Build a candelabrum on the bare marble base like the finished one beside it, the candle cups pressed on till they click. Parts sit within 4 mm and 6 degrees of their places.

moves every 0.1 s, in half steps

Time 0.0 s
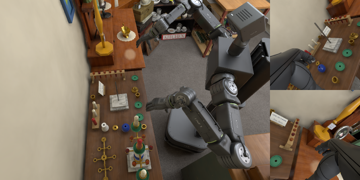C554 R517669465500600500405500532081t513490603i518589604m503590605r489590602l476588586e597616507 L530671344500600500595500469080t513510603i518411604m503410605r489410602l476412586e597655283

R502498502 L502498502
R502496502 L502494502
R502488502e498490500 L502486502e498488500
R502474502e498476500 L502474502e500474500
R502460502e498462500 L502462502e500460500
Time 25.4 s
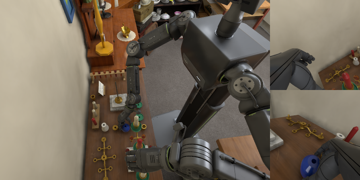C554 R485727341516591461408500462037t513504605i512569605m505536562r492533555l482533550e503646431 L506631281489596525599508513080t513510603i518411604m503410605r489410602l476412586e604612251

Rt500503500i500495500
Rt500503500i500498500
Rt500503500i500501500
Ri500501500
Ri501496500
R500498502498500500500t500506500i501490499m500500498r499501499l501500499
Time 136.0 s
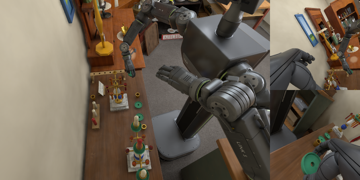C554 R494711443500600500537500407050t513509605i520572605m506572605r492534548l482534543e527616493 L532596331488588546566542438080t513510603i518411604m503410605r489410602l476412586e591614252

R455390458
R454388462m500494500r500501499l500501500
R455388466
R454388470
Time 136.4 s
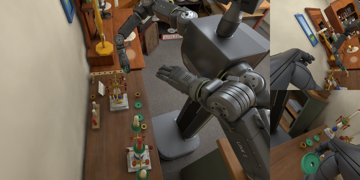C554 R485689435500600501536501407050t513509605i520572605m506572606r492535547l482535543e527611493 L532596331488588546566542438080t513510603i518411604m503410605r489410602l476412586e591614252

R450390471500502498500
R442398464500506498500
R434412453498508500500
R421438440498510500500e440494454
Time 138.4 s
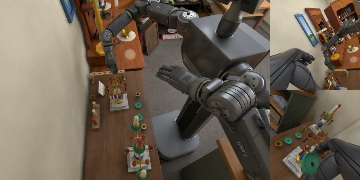C554 R467674419500600500526500403050t513509605i520572606m506572606r492535547l482535543e514609484 L533596331488588546566542438080t513510603i518411604m503410605r489410602l476412586e592614252

R502530500
R502526500
R502518500
R502508502
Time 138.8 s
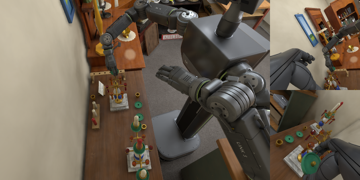C554 R467680419501600500526500403050t513509605i520572606m506572606r492535547l482535543e514611483 L532596331488588546566542438080t513510603i518411604m503410605r489410602l476412586e592614252

hold
R502500500
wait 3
Rt500510499i499495500m500496499
R502496502t500503500i500498500m500499500
Rt500499500i500501500m500501500
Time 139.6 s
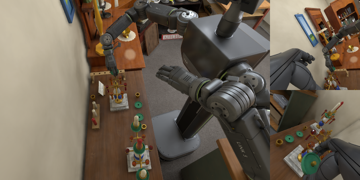C554 R467680419500600500526500403052t513508605i520572606m506573606r492535547l482535543e513611483 L532596330488588546566542438080t513510603i518411604m503410605r489410602l476412586e592614252

R502494502t500499500i500501500m500501500
R504478499t500498500i500502500m500502500
R508460499t500498500i500503500m500503500
R529444490499506496500t500493500i500506500m500505500r500500501l500499501
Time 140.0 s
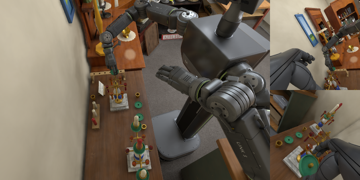C554 R468675419500600500526500403057t512506605i520575606m506575606r492535547l482535543e514610484 L532596330488588546566542438080t513510603i518411604m503410605r489410602l476412586e592614252

R557444479499514492500t500492500i500506500m500505500r500498503l500500502e523476524
R588468469498520488500t500494500i500503500r500499505l500499503
R609498461498522488500r500499503l501498503
R622518456497524486500r500500502l501498504
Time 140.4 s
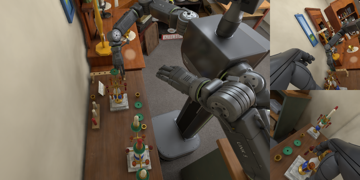C554 R483671413506600499515498401068t512499605i520579606m506579606r492534552l482533546e520607489 L533596330488588546566542438080t513510603i518411604m503410605r489410602l476412586e592614252

R626524456497524484500r500500502
R624530456495526485500l500500503
R622538456495526485500r500500502
R620544459493528485500r500500502
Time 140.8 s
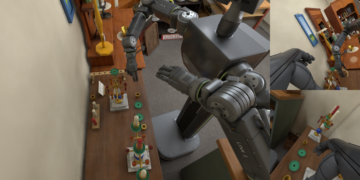C554 R504677405514599496498496400068t512499605i520579606m506580606r492534554l482533550e525609493 L532596330488588546566542438080t513510603i518411604m503410605r489410602l476412586e592614252

R620550459493526487500
R616554460493526487500
R613558460493524487500r500500501
R597554465494520489500
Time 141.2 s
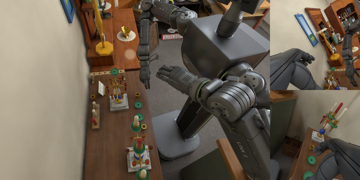C554 R524687397521597489482493402068t512499605i520579606m506580606r492534555l482533550e526614492 L532596330488588546566542438080t513510603i518411604m503410605r489410602l476412586e591614252

R580546471494514491500
R554532482
R533520490
R516510497
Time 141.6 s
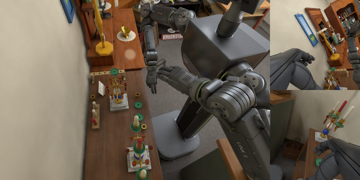C554 R533692394523596486478492403068t512499605i520579606m506580606r492534556l482533550e525621490 L532596330488588546566542438080t513510603i518411604m503410605r489410602l476412586e591614252

R506504499498500500500
R502500500
hold
hold
B499497501
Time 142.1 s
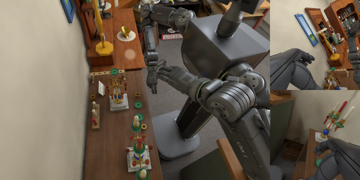C554 R534693394523596486478491403068t512499605i520579606m506580606r492534556l482533550e525621490 L532596330488588546566542438080t513510603i518411604m503410605r489410602l476412586e592614252

B496487504
B493472508
B489458511
B487449513
